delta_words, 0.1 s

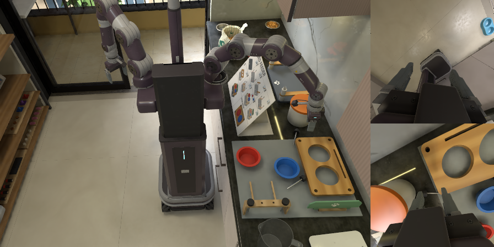R 575 1135 921, 12 99 -3, -19 0 -98, 46. L -444 1140 1327, 0 100 0, 75 0 67, 94. Base. Camera 1260, -3 77 64, 100 4 0

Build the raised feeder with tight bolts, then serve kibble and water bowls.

R right 21 down 21 near 12 ccw 9 L right 1 up 1 near 1 B500500500
